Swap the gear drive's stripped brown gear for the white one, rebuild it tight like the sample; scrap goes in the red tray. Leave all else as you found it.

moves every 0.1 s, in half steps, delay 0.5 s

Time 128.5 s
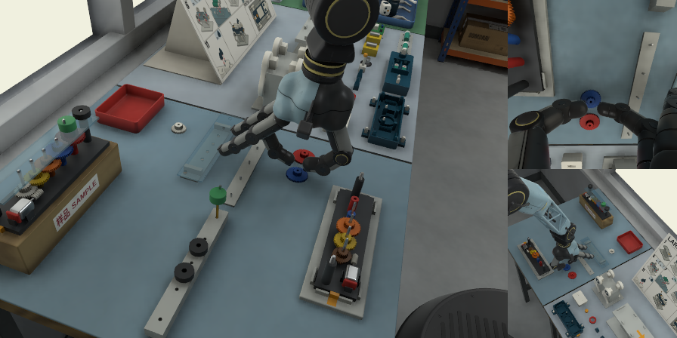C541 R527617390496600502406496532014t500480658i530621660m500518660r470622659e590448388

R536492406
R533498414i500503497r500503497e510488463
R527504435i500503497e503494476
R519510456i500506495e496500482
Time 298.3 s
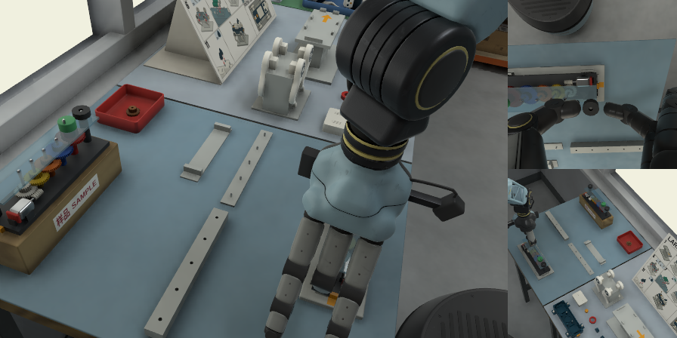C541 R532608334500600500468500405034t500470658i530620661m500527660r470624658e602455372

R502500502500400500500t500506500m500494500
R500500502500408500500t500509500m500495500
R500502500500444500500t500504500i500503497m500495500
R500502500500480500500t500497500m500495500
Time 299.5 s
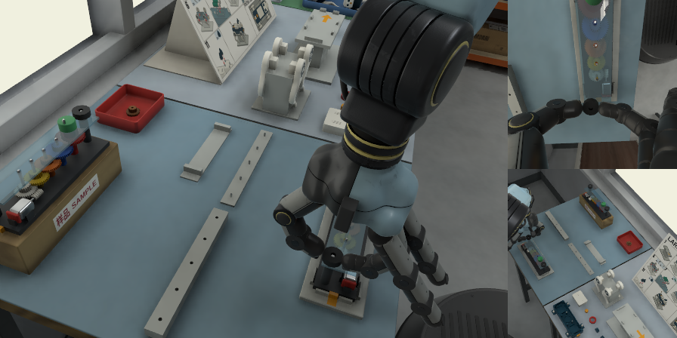C541 R532608334500600500590500457022t500474658i530621660m500519660r470622659e597464394

Ri500496502m500489495r500493504
Ri500498501r500493504
R500500500500518500500t500507497i500495503r500493504
R500500500500556500500i500493504r500494503
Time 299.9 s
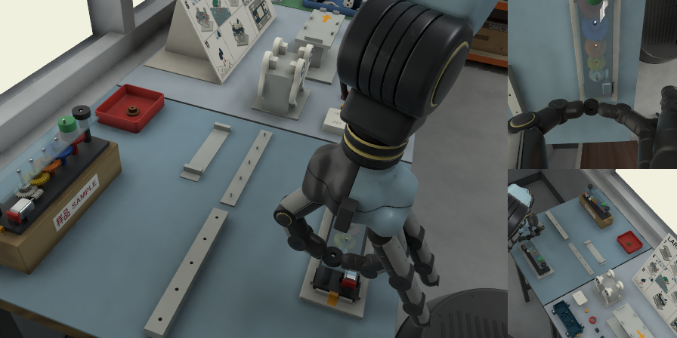C541 R532608334500600500590500457019t500476657i530613667m500518659r470612668e597464394

R500498498500588500500
R500498498500600500500r500496502
R500498500500600500500i500497501r500496502e511482455
R498498500500598500500
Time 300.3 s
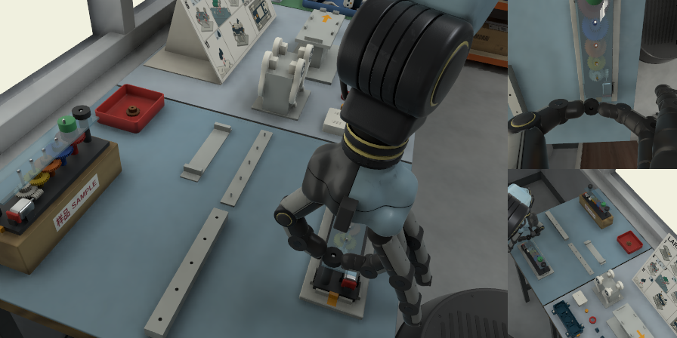C541 R532608334500600500590500456019t500476657i530607670m500518659r470604672e597463394

R498498500500598500500
R500498498500598500500i500497501r500498501
R500500500498598500500
R498498500500598500500
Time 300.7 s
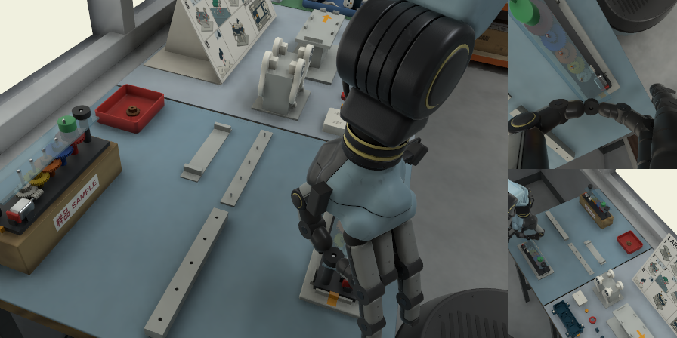C541 R532608334500600500546500411019t500476657i530600674m500518659r470599675e599459385

R500498500500600500500
R500498500500600500500
R500498500500598500500
R498500500500598500500
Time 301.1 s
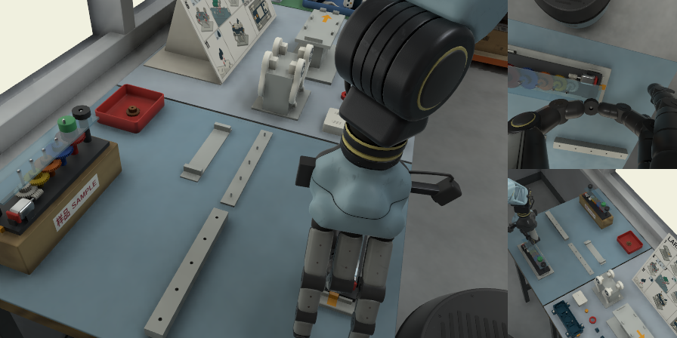C541 R532608334500600500475500403019t500476657i530597675m500518659r470596676e601456376

R498500500500598502500
R500498500500598502500
R500498500500598500500
R500498500500600500500
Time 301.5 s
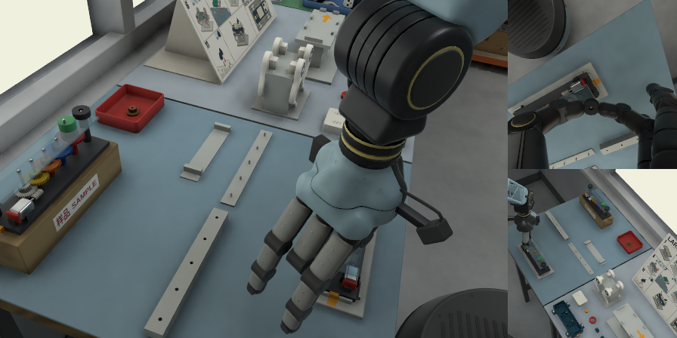C541 R532608334500600500417500445019t500476657i530596676m500518659r470595676e603454367

R500498500500600500500
R502498500500598500500
R500498500500598500500
R500498500500580500500t500504498m500494497
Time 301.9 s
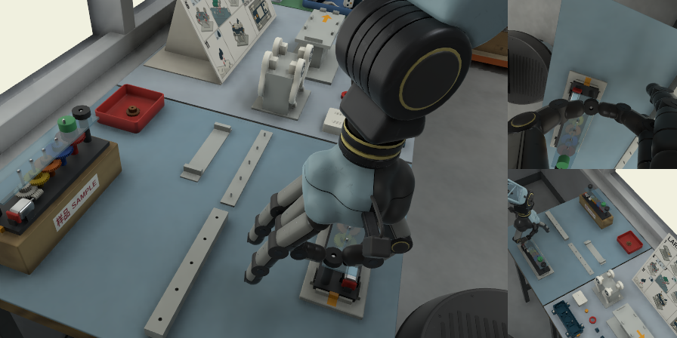C541 R532608335500600500401500514019t500476658i530596676m500518660r470595676e605452359

R500498500500544500500t500501500m500499500
R500498500500514500500t500499500m500501500
Rt500499500
R500500500502482500500t500499499m500500499
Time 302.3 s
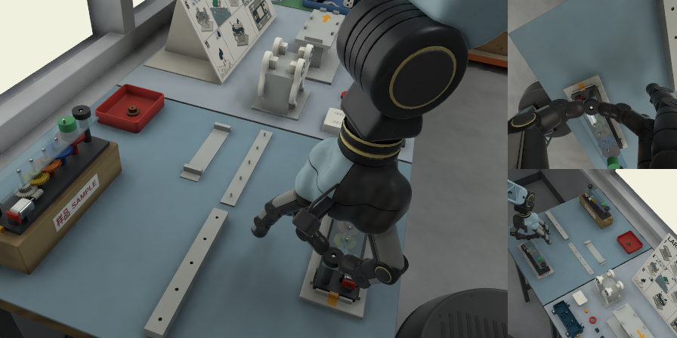C541 R532608335501600500436500577019t500477658i530596676m500518660r470595676e606452352

R500500500502444500500t500498499m500500499e494500523
R500500500500414500500t500495499m500504499
R498500500500402500500t500495500i500514493m500507499r500514492
R500500498500400500500t500497501i500517491m500507500r500517491
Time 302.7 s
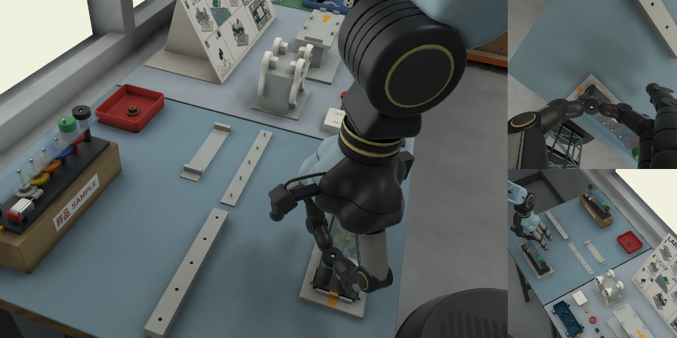C541 R532608335501600500462501592022t500476658i530596676m500520661r470595676e607452348

R500500498500402500500i500519488m500504501r500519489
R500500500500404500500i500514490m500501501r500514490
R500500498500404500500i500512490r500511491
R500500498500402500500i500508493r500509492
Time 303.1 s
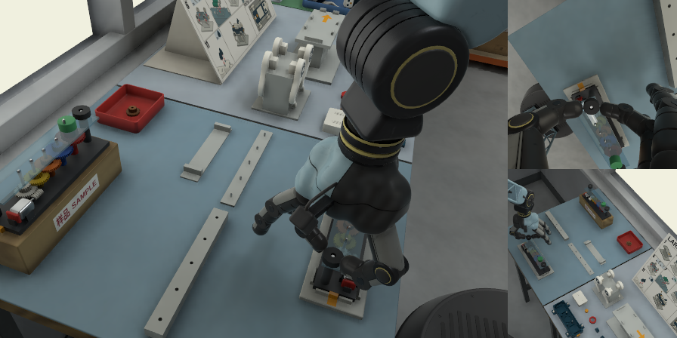C541 R532608335500600500426500567027t500473657i530596676m500522660r470596676e606451352

R502500500500402500500i500505496r500509492
R502500500500404500500i500503498r500505496
R502500500500404498500r500505496
R500500500500402498500r500502498
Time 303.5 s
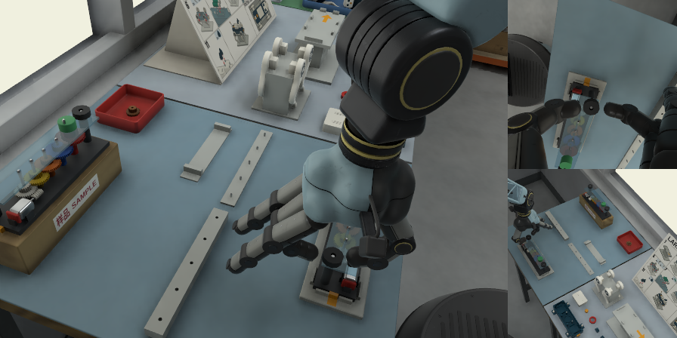C541 R531608334500600501400500500034t500471658i530618663m500528660r470616664e605452359

R500502502500400500500e489514549
R502500500500398500500r500501499
R502500500500398500500r500503497
R502500500500400500500
